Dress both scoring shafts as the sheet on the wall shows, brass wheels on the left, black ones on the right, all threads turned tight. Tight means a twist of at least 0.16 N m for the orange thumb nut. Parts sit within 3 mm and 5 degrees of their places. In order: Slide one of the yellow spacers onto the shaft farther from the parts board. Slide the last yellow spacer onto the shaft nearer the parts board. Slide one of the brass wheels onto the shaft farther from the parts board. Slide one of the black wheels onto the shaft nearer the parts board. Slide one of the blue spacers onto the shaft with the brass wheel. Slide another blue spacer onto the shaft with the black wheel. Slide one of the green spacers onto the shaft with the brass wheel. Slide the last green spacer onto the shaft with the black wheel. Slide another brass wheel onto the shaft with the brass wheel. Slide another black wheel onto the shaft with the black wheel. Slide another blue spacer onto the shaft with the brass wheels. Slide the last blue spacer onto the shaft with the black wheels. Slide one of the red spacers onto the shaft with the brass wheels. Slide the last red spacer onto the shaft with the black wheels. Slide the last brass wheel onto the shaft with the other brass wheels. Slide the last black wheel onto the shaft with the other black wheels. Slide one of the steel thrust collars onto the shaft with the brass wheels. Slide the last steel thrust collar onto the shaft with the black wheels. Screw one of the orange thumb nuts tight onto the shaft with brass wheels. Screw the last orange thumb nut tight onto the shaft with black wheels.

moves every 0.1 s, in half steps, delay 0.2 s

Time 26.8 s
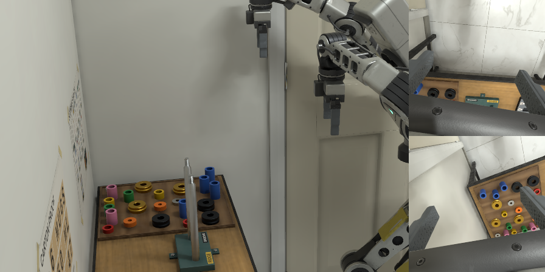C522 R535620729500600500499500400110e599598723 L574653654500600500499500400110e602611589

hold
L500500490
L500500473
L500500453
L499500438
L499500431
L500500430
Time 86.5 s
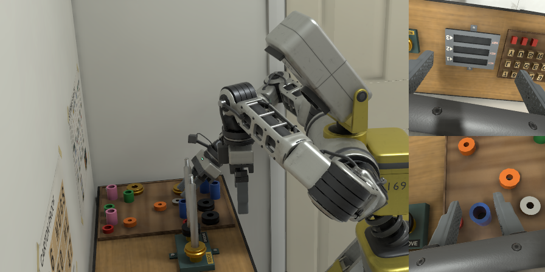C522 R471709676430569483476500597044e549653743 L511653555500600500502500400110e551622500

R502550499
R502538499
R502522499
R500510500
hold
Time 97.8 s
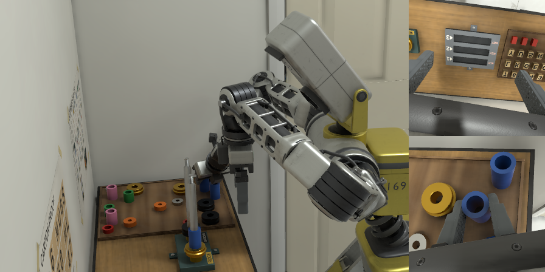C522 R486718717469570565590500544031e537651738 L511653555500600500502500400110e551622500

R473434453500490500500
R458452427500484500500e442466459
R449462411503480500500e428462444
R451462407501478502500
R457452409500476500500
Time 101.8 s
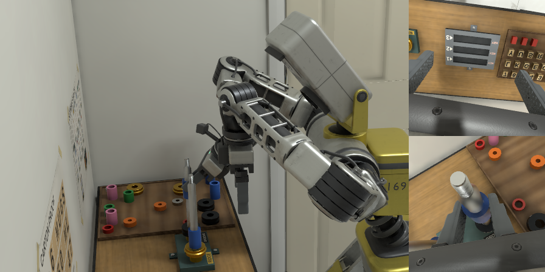C522 R477688640430569516521500598030e509629700 L511653555500600500502500400110e551622500

R501556502e486536488
R501532502e494518495
R500514500
hold
hold
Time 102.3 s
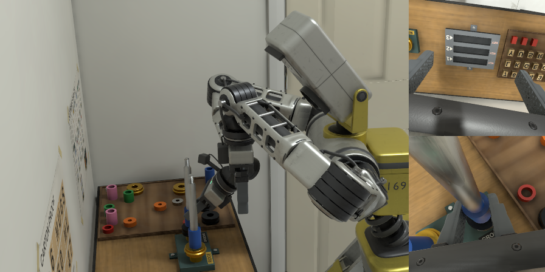C522 R477707640429569515521500598030e504640696 L511653555500600500502500400110e551622500

hold
R501500502500500500512
hold
hold
hold
hold
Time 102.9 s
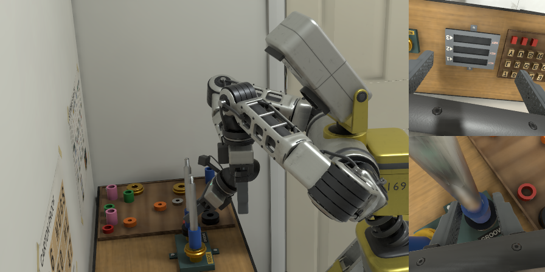C522 R477708640430569515521500598042e504640696 L511653555500600500502500400110e551622500

hold
R515492496500500493500
R531484492496500485500
R552474489494500475500
R564468492492502469500
R552474513494508472500
R528486541495516476500
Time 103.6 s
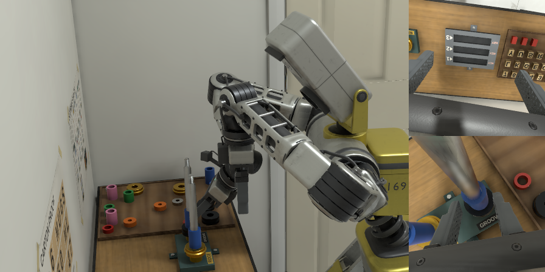C522 R484705639438577514521500598042e505638698 L511653555500600500502500400110e551622500

R504500572494526482500e535502566
R487508592496534488500e543508581
R481510602497536490500e551514585
R479510603494536489500e556518575
R473510600494536492500
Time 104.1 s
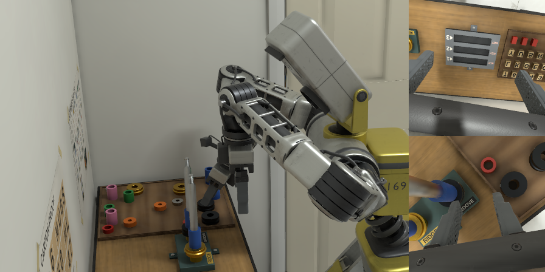C522 R490702652457588518539500592042e512637713 L511653555500600500502500400110e551622500

R460510597498536497500
R442512586504534502500
R422512573508532507500
R410512560513528510500
R404512552517526512500e466498468
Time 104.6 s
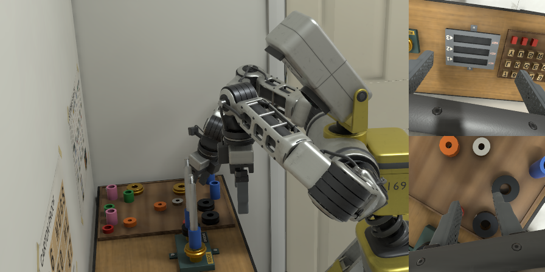C522 R480705679469591528567500574042e525643729 L511653555500600500502500400110e551622500

R400510547518524514500
R399508545518524514500
R399512545518524514500
R401512544520524513500
R402510543518524511500
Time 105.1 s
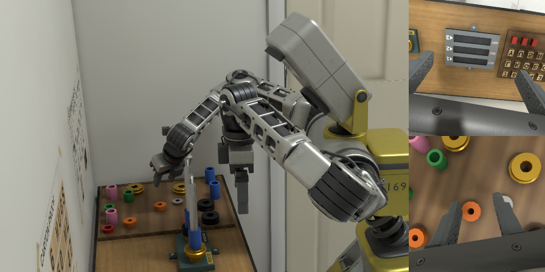C522 R454708694470583548584499555042e516644721 L511653555500600500502500400110e551622500

R407510539517522510500
R430508530513516508500
R455504516509508506500
R476500505506504505500
R492500499504500502500
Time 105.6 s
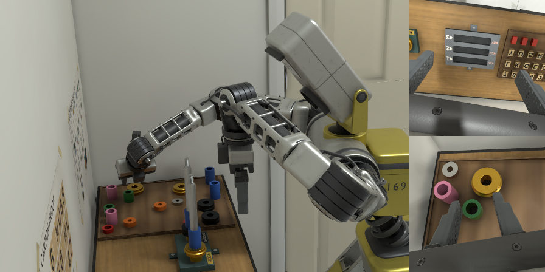C522 R430711706476572565594499535042e505651703 L511653555500600500502500400110e551622500

hold
hold
hold
hold
R499500498
R498500497
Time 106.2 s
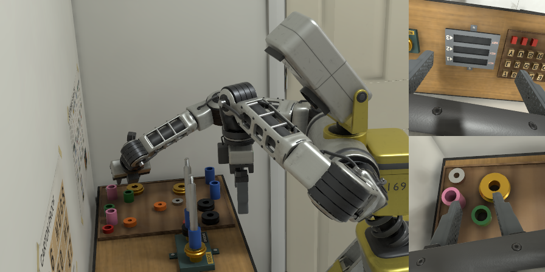C522 R427711707476569568594500534042e503653700 L511653555500600500502500400110e551622500

hold
hold
hold
R502516499
R502534499
R501554502
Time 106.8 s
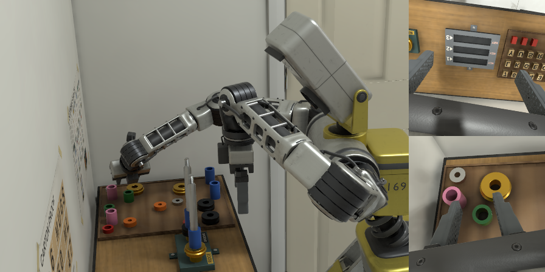C522 R427711706476569568594500534042e503653699 L511653555500600500502500400110e551622500

R501562502
R500550500
R500528500
R500512500
hold
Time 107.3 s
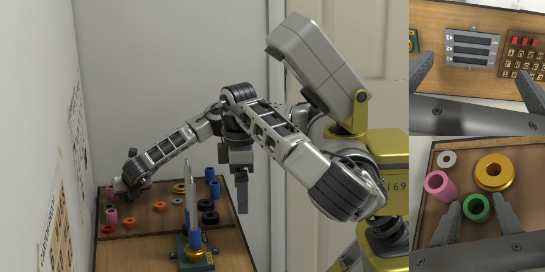C522 R427724706476569568594500534042e502660697 L511653555500600500502500400110e551622500

hold
R502498499500500500479
hold
R500500500
hold
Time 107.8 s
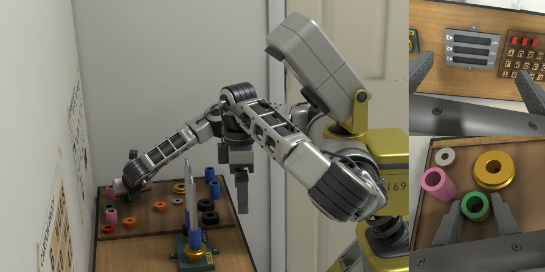C522 R428725706476569568594500534031e502661697 L511653555500600500502500400110e551622500

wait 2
R500482500
R500460500
R500430497e505452516 Le500498500
R506408491500496500500
R521404472500484500500
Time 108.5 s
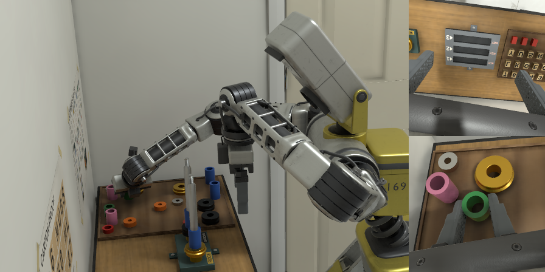C522 R427721706476569568594500534030e502659698 L511653555500600500502500400110e551622500

R539416451500470500500
R547424440500464500500
R548428434499464498500
R547430433499462498500
R548430434500462500500
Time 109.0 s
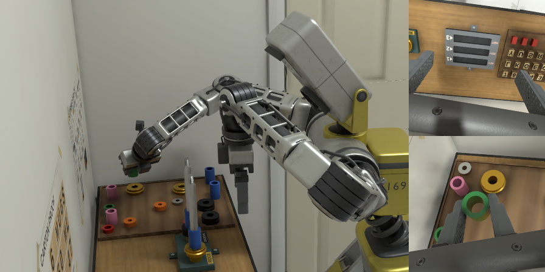C522 R435698697462569562586500552030e508642708 L511653555500600500502500400110e551622500

R548430434502462499500e530456520
R550430433502462499500
R549430431499462498500
R550430433499462498500
R549430431500460500500
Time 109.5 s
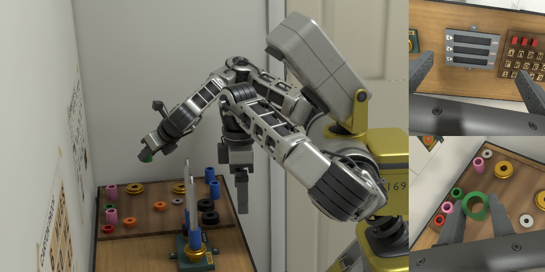C522 R448678679443569545562500579030e517631715 L511653555500600500502500400110e551622500

R549434429500462500500
R550444420500464500500e510466487
R549458409500468500500e500464473
R546476401499474498500e487468455
R543494398499478498500e479474441
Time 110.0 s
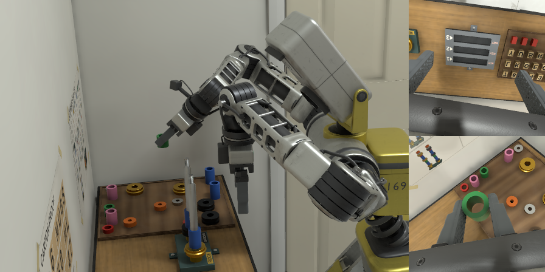C522 R462660659431569522530500595030e522622716 L511653555500600500502500400110e551622500

R541502395500480500500e474476432
R541504395500482500500e475478424
R541504397500484500500
R537504402500484500500
R529502426499488498500
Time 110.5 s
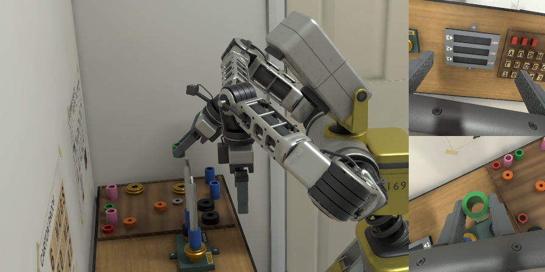C522 R474658631428569508510500599030e516615699 L511653555500600500502500400110e551622500

R520502453499492498500
R509500478
R502500493
hold
hold
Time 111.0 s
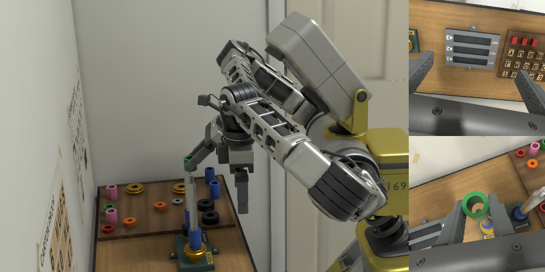C522 R481659614428570501501500600030e514612685 L511653555500600500502500400110e551622500

hold
hold
hold
R500500503
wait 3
R500514497
R499530496
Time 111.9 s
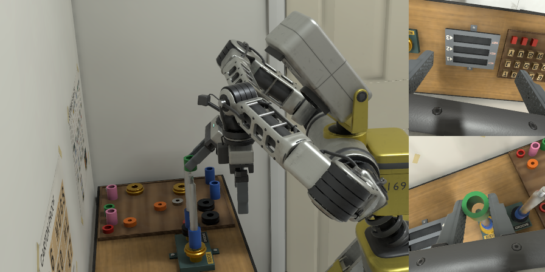C522 R481659614428570501501500600030e514612685 L511653555500600500502500400110e551622500

R499546496
R502554499
R500566500
R500578500e482526486
R500592500e478532481
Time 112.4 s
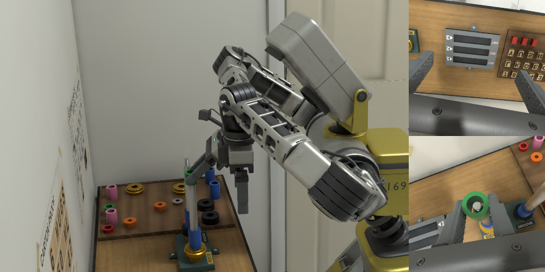C522 R481669614428570501501500600030e511616684 L511653555500600500502500400110e551622500

R500598500e474542479
R500594500e475546476
R500582500e478542481
R500556500
R500532500
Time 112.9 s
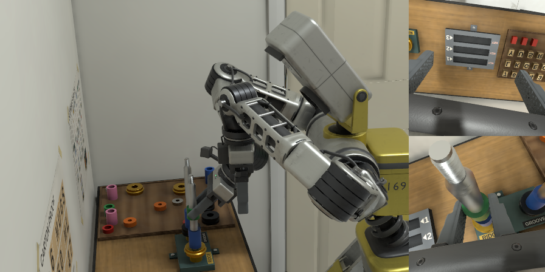C522 R481694614428570501501500600030e505626678 L511653555500600500502500400110e551622500

hold
R500504500500498500500
hold
R501500502500500500500
hold
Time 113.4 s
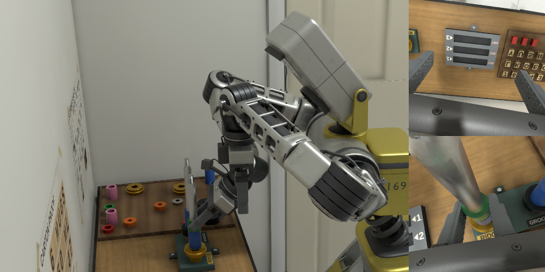C522 R481700614428569500500500600030e503631676 L511653555500600500502500400110e551622500

R500500500500500500512
hold
hold
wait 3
R517492500500500493500
R534484499501500484500
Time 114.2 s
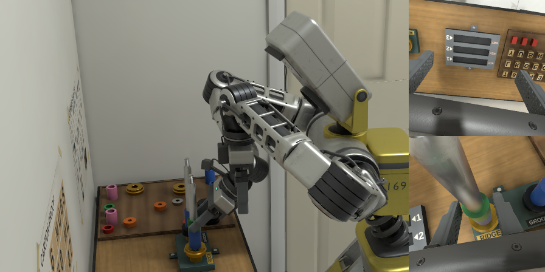C522 R481700614428569500500500600042e503631676 L511653555500600500502500400110e551622500

R556474501501500474500
R568468507500500467497
R554472532499498468500
R529482558500496473500e518494584
R506494585502494476500e527504610
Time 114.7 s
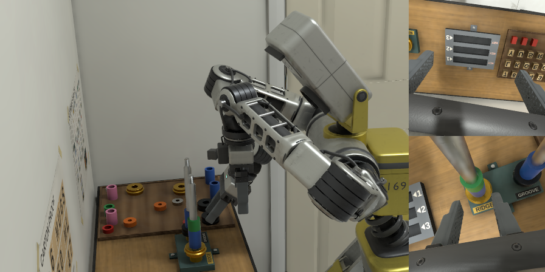C522 R493694615444583500500500600039e504628680 L511653555500600500502500400110e551622500

R491502602502492479500e538520629
R481510609500490483500e552532633
R476518608500488487500
R465526601501484494500
R453530590501482502500
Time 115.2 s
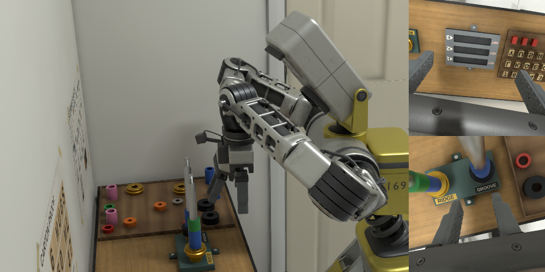C522 R493694640461592496492501600039e513631710 L511653555500600500502500400110e551622500

R431528574502484509500
R410524557500486513500
R401522544496488515500e518520517
R397518539496490518500
R395514536496490518500
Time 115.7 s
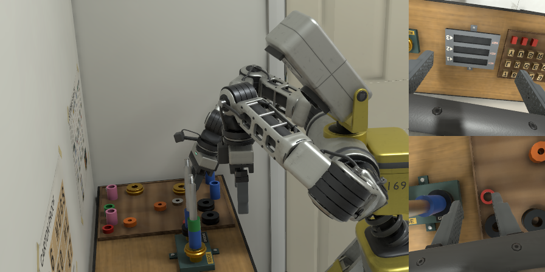C522 R475702661458590490478500597039e527643731 L511653555500600500502500400110e551622500

R394516535496488518500
R394516535494488519500
R394514535494488519500
R392514533493488518500e478516484
R394514532493490518500e469516476
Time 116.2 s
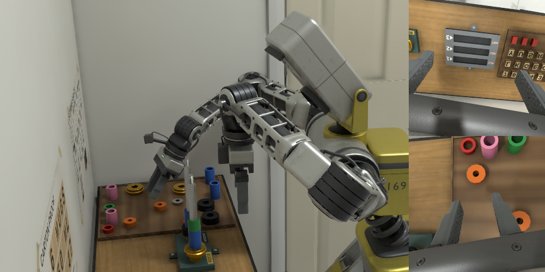C522 R446706671445582481467500595039e527649732 L511653555500600500502500400110e551622500

R397514532493490518500e467524472
R403514530494490515500e466530468
R424510522494492512500
R450506510497494510500
R476500501498498507500
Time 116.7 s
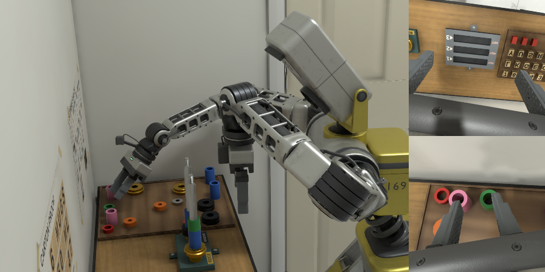C522 R419711681437572471458500591039e519655725 L511653555500600500502500400110e551622500

R492500499
hold
hold
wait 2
R500498497
hold
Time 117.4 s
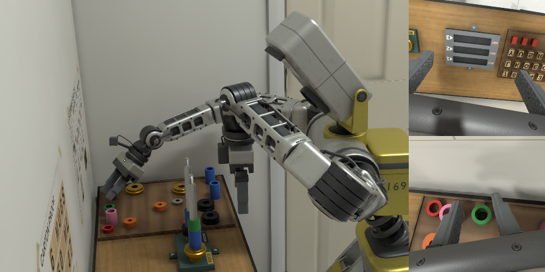C522 R415711681435569469457500590039e517658722 L511653555500600500502500400110e551622500

hold
R499500498
hold
hold
R501514502
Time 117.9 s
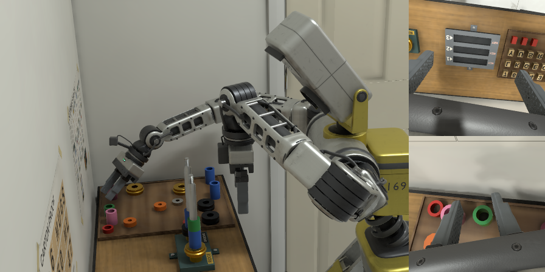C522 R414711681435569469457500590039e517658722 L511653555500600500502500400110e551622500

R501532502
R501554502
R501564502
R501550502
R500528500
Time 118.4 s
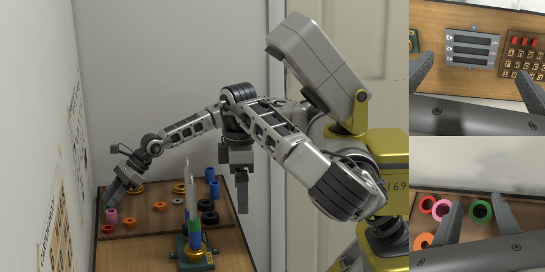C522 R415720681435569469457500590039e516661721 L511653555500600500502500400110e551622500

R500510500
hold
hold
R498500501500500500482
R500500500
hold
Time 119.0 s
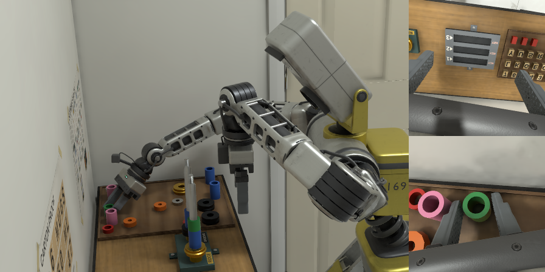C522 R415725681435569469457500590039e516665720 L511653555500600500502500400110e551622500

hold
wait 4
R500500503
hold
hold
hold
